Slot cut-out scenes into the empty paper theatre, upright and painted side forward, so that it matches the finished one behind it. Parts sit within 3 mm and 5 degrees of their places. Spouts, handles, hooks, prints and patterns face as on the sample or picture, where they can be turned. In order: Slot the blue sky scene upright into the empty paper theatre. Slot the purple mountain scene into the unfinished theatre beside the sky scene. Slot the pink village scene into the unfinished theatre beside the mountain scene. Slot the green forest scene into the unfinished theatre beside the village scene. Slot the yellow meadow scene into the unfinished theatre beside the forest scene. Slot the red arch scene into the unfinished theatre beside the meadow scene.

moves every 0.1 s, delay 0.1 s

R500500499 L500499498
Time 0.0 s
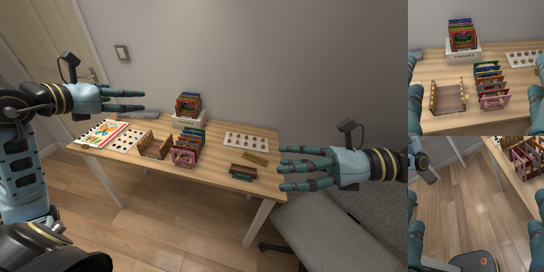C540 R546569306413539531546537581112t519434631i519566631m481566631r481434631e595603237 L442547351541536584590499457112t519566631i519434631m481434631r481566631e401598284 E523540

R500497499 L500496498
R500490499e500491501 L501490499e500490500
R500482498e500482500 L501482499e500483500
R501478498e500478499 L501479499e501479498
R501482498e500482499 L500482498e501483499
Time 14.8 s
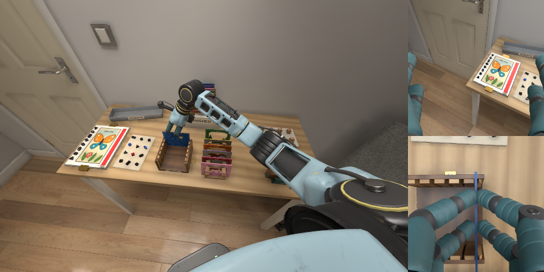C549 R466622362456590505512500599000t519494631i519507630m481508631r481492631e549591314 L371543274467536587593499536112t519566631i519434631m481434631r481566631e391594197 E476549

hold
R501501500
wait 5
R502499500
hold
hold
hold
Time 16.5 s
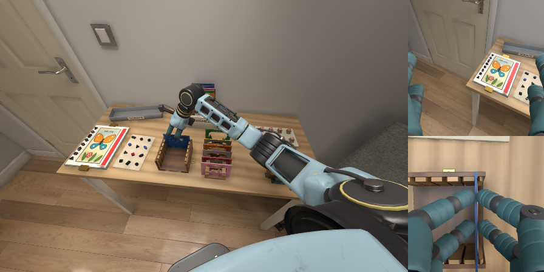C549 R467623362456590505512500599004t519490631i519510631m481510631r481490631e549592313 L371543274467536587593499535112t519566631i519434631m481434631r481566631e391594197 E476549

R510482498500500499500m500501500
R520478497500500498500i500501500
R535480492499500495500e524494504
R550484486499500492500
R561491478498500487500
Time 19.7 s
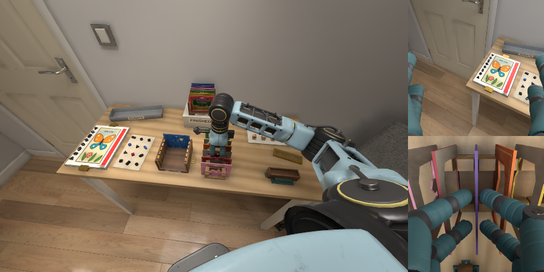C549 R514627340501600500512500599007t519489631i519511631m481511631r481488631e583583310 L371544274467536587593499536112t519566631i519434631m481434631r481566631e391594197 E476549

hold
R500499499t500506500i500495500m500495500r500505500
Rt500501500i500499500m500499500r500505500
R499497499t500505497i500493497m500494497r500505497
R500493500t500509495i500487493m500488494r500511494
R500487500t500512494i500482491m500483491r500515492
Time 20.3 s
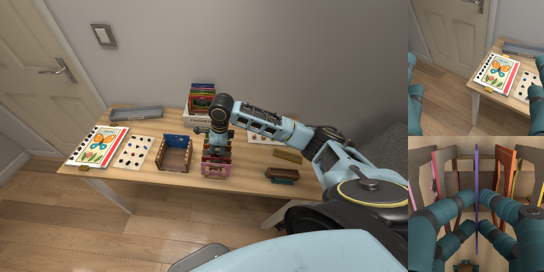C549 R514627341501600500512500599000t519494631i519508631m481508631r481493631e583583311 L371544274467536587593499536112t519566631i519434631m481434631r481566631e391594197 E476549

R501477499t500511495r500514493
R501467499i500484492m500485492e499486508
R501458499e500476512
R501453500e500469514
R500453499e500467513
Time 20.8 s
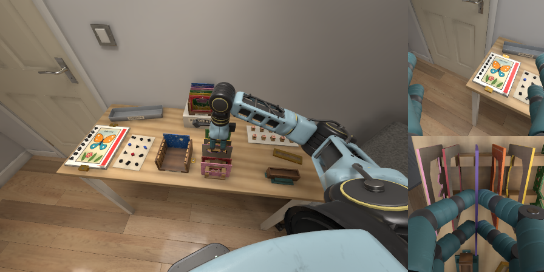C549 R514614341501600500512500599000t519494631i519507631m481507630r481493630e583575314 L371543274467536587593499536112t519566631i519434631m481434631r481566631e391594197 E476549

R498457500500499500500e498468512
R495465500499493500500e495472511
R492475501499485500500e492476510
R487486502499471500500e489482509
R483494504500458500500e487482509
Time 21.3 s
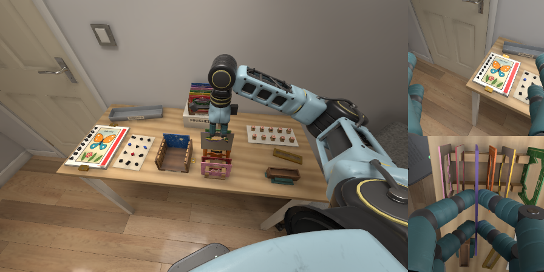C549 R511598341501600500501500600000t519494631i519507631m481507630r481493630e581564319 L371543274467536587593499536112t519566631i519434631m481434631r481566631e391594197 E476549

R479498507501446500500e481486510
R475499508501439500500
R472499510501435500500
R470499511501433500500
R469500513501433500500
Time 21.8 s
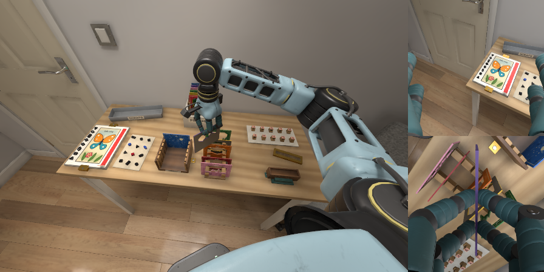C549 R501598345501600501426500567000t519494631i519507631m481507630r481493630e571560323 L371543274467536587593499536112t519566631i519434631m481434631r481566631e391594197 E476549

R469500513501433500500
R469499513501433500500e470492506
R469499513502433501500
R469499513502433501500
R469500512502433501500
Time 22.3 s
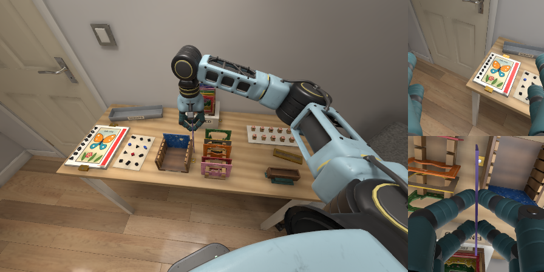C549 R486598352499600502407500464000t519494631i519507631m481507630r481493630e557558326 L371543274467536587593499536112t519566631i519434631m481434631r481566631e391594197 E476549

R471499511501433501500
R472500509501435502500
R476500507501442502500
R479502505501452502500
R484507503501467501500
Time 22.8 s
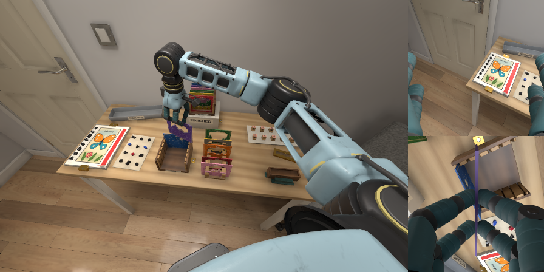C549 R475598356496600501465499406000t519494631i519507631m481507630r481493630e546556326 L371543274467536587593499536112t519566631i519434631m481434631r481566631e391594197 E476549

R488513502501481501500
R493517501501492501500
R496519500e497506499
R499517500e500505499
R500513499
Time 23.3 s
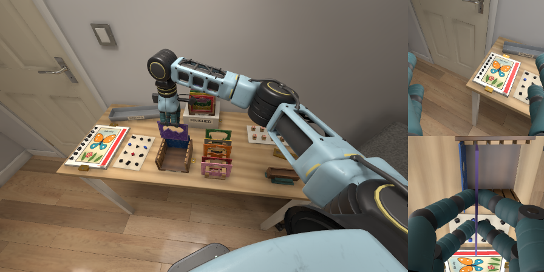C549 R470604357495600500488500401000t519494631i519507631m481507630r481493630e542559325 L371543274467536587593499536112t519566631i519434631m481434631r481566631e391594197 E476549

R501507499
R501503499
hold
hold
hold
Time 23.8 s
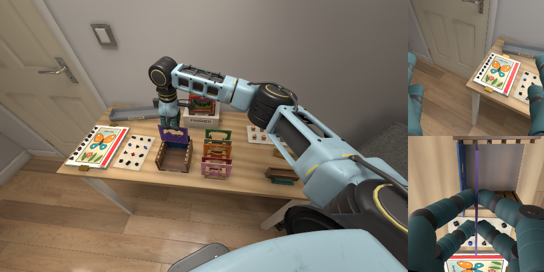C549 R470607356495600501488500401000t519494631i519507631m481507630r481493630e542560325 L371544274467536587593499536112t519566631i519434631m481434631r481566631e391594197 E476549

R503503500500499501500
R504507500500498501500
R505509500
R505509499
R504508499
R503508499
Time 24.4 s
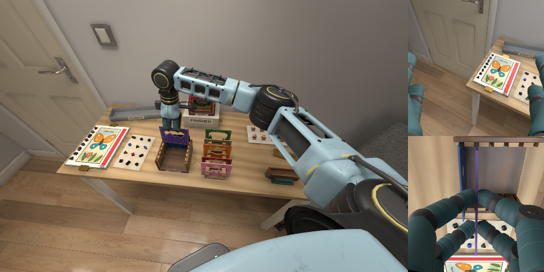C549 R471610357494600500490500401000t519494631i519507631m481507630r481493630e544561325 L371544274467536587593499535112t519566631i519434631m481434631r481566631e391594197 E476549

R501511499500500499500t500510495i500483491m500486493
R499514499500500498500
R498519500500500497500
R497521500500500496500
R498523500
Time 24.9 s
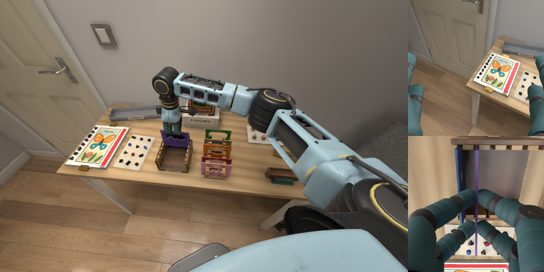C549 R470616357497600500490500401000t519494631i519507631m481507630r481493630e541564325 L371544274467536587593499536112t519566631i519434631m481434631r481566631e391594197 E476549

R499522499
R501520499
R501516499
R501509500
R501504499500500500500
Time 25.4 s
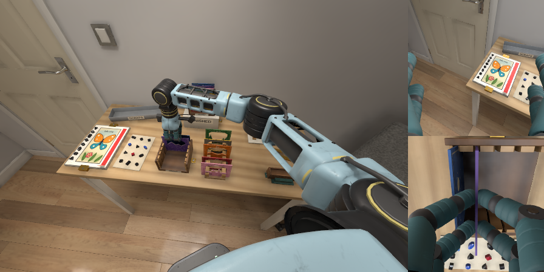C549 R469626357499600500490500401000t519494631i519507631m481507630r481493630e539567324 L371544274467536587593499536112t519566631i519434631m481434631r481566631e391594197 E476549

hold
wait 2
Rt500507497i500487494m500489495r500511495
R501500499t500503499i500496498m500496498r500504498
R501500498t500499500i500501500m500501500r500499500
R501498498t500497500i500503500m500503500r500497500
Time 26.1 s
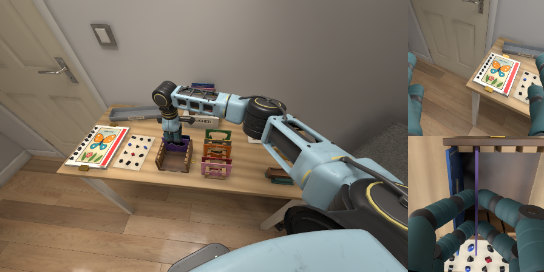C549 R469626357499600500490500401000t519494631i519508631m481508631r481493631e539567324 L371544274467536587593499536112t519566631i519434631m481434631r481566631e391594197 E476549

R502492498t500497500i500503500m500503500r500497500
R503485498
R509478498t500498500i500501500m500501500
R517474496500500501500
R531476491501500504500r500499500e541492506
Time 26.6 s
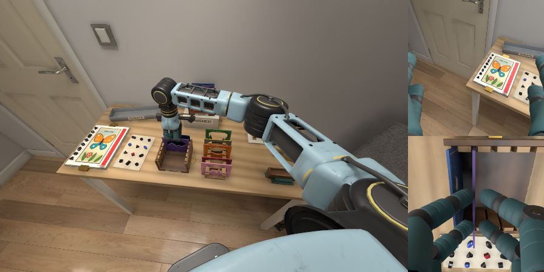C549 R472620356499600500490500401006t519489631i519511631m481511631r481490631e543565325 L371544274467536587593499535112t519566631i519434631m481434631r481566631e391594197 E476549

R544481483501500508500t500499500m500501500e562496503
R554489470501500512500
R559496459500501515500
R561501450500501516500
R559504448500500517500
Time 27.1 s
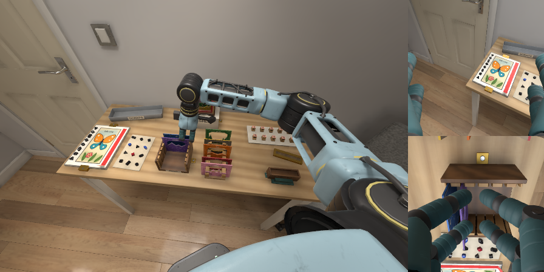C549 R489615345484599503489501401007t519488631i519511631m481511631r481489631e576566320 L371544274467536587594499535112t519566631i519434631m481434631r481566631e391595197 E476549

R552507451500500516500
R543509458500500514500
R529509470500500511500
R517507482500500508500
R508504491499500505500
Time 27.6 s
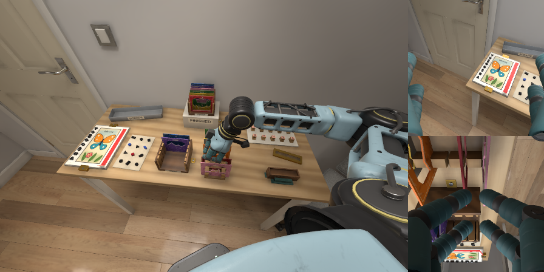C549 R507618328463593505488501401007t519488631i519511631m481512631r481489631e602562304 L371543274467536587594499535112t519566631i519434631m481434631r481566631e391595198 E476549

hold
hold
hold
hold
hold
R500503500
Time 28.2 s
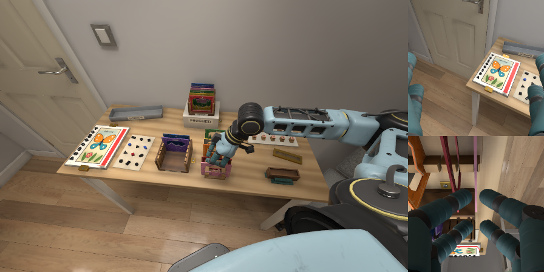C549 R509618326460592504488500401007t519488631i519511631m481512631r481489631e603561302 L371544274467536587593499536112t519566631i519434631m481434631r481566631e391594197 E476549

R499507500
R499512499
R500514499
R500514499
R500512499
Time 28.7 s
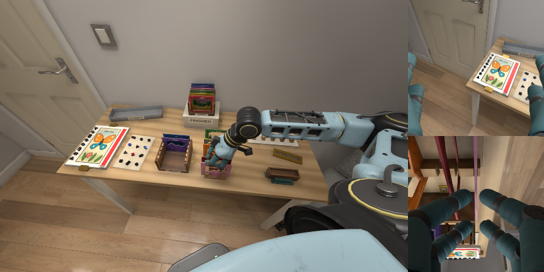C549 R508623326460592504488499401007t519488631i519511631m481512631r481489631e603563302 L371544274467536587593499535112t519566631i519434631m481434631r481566631e391594197 E476549

R500508499501500500500
hold
R501501499
hold
hold
R500499499t500505500i500495500m500496500r500504500
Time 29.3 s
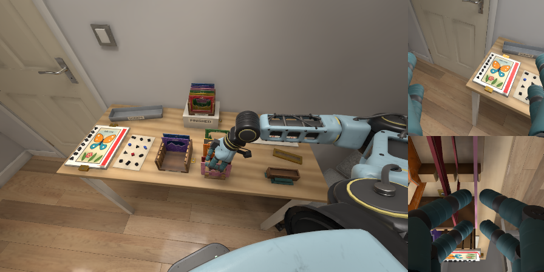C549 R508625326460592505488500401006t519489631i519511631m481512631r481489631e603563302 L371544274467536587593499535112t519566631i519434631m481434631r481566631e391594197 E476549

R499499500
Rt500505500i500495500m500496500r500504500
R500498500t500501500i500499500m500496501r500504501
R500493499t500502499i500497499m500499500r500501500
R501487499t500506497i500491496m500494497r500506497
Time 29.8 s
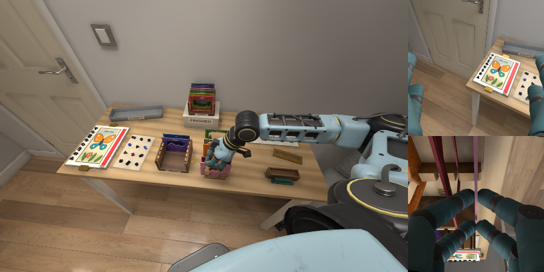C549 R508625326460592505488500401000t519492632i519508632m481507632r481493632e602563303 L371544274467536587593499535112t519566631i519434631m481434631r481566631e391594197 E476549

R501476499t500510495i500485492m500488493r500512493
R501466499t500511495i500482491m500485492r500515492
R500458499
R499454500
R493454500m500487493
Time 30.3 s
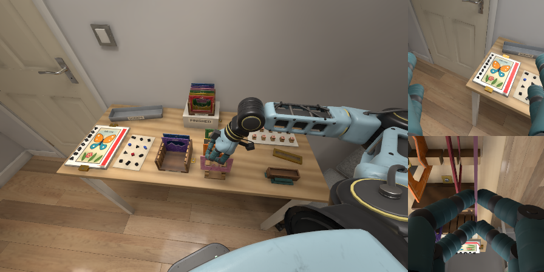C549 R508610326460592505488501401000t519494631i519507631m481506630r481495630e603560302 L371544274467536587593499536112t519566631i519434631m481434631r481566631e391595197 E476549

R486457502e485494516
R474465509
R463475519
R453486532500500501500
R447494542500500502500
